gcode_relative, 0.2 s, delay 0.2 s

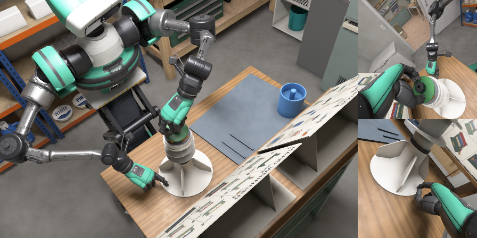R 475 -156 880, 3 2 -100, 87 49 3, 0, tips 33 78 94, 29 110 121, 5 41 64, -10 38 59, -22 38 55. L 521 -19 1173, 0 2 -100, 4 100 2, 39, tips 15 -19 124, 23 -73 125, 6 -73 125, -10 -40 66, -21 -39 60. Base. Camera 1040 -304 1964, -53 31 -79, 63 77 -12

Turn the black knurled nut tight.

T2 G91 G1 X-0.7 Y-0.3 Z0.4 A0.0 B-0.3 C23.6 S39.4
